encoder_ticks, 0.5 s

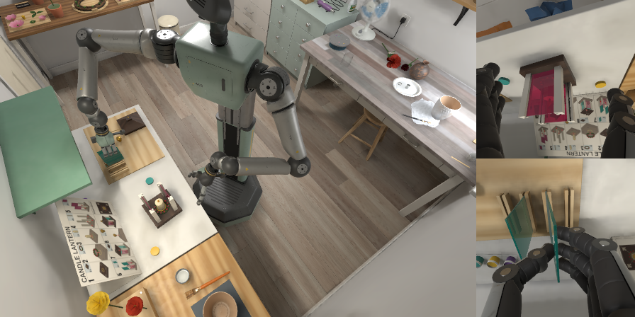R joints 90 77 -120 109 -55 -18 57, 431 -461 974, 15 -8 -99, 49 87 1, 0, tips 0 -9 144, 23 7 147, 0 7 147, -23 7 146. L joints 24 41 -57 124 -55 -52 -14, 403 46 969, 35 -36 -86, 76 65 4, 126, tips 0 76 145, 23 -74 147, 0 -74 147, -23 -74 147. Torso joints 923. Base. Camera 819 434 2105, -49 -21 -84, -44 90 3
3067,2926,681,3286,1423,1846,2696,0,0,-9,144,23,7,147,0,7,147,-23,7,146,2320,2514,1394,3455,1428,1452,1887,126,0,76,145,23,-74,147,0,-74,147,-23,-74,147,923,0,0,2048

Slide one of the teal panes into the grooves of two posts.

3125,2822,709,3487,1297,1745,2972,0,0,6,136,23,-1,143,0,-2,143,-23,0,143,2321,2513,1395,3455,1422,1452,1892,126,0,76,145,23,-74,147,0,-74,147,-23,-74,147,922,0,0,2048
